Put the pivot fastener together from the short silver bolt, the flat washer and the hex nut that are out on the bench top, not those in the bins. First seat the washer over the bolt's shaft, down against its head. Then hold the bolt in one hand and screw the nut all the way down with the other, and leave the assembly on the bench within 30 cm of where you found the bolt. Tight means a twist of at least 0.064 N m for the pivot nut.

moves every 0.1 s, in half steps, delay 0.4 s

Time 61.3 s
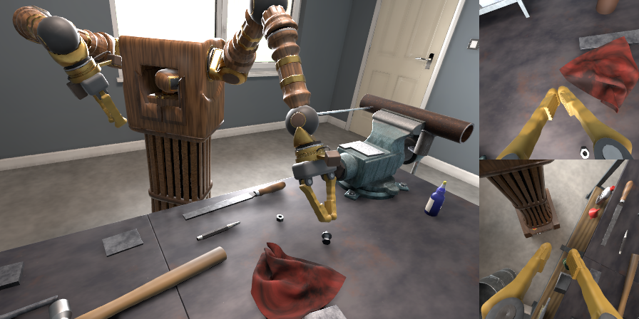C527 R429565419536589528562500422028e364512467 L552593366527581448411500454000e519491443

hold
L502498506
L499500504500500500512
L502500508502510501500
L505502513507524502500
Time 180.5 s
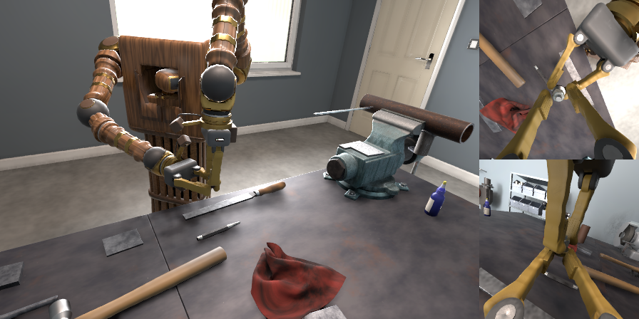C527 R491591387577498436436498423015e390574468 L490586389496600496467503594027e497478451

L503498503500506500489
L503498503500518500500
L501498504497556497500
L501498504495598495500
L501498504494632493500e554528471
L501498504494648493497
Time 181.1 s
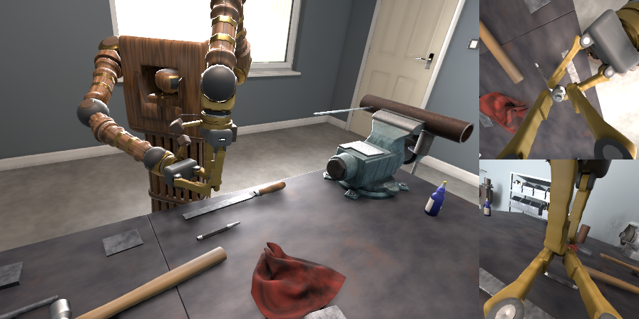C527 R491591387577498436436498423015e390574468 L490586389496600495462503592024e496478451

L503498503494652493496
L503498503494648493508
L501496504495624495500
L501496504495594497500
L501496504497570497500
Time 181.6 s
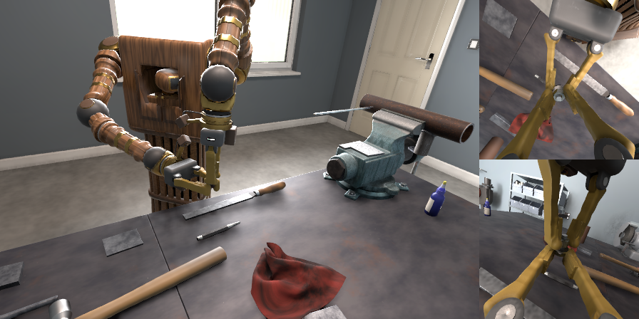C527 R491591387577498436436498423015e390574468 L490586389496600495523505597017e504479451

L501498504497558497500
L501498504497552497500e518534473
L501498504498556499500
L503498505497582497500
L503498505497612495500
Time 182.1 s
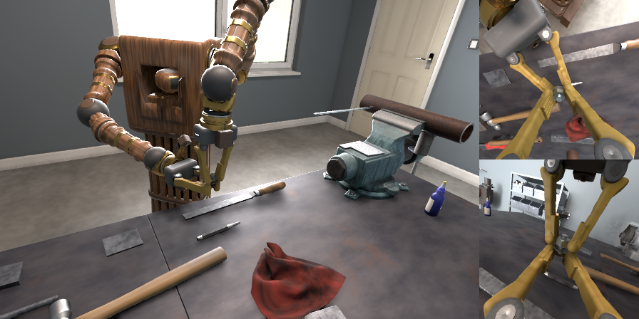C527 R491591387577498436436498423015e390574468 L490586389496600495588506548017e515481450

L503498505494636493500
L503498503494648493500
L503498503494652493500e544560470
L503498503494650493500
L503498505494624493500
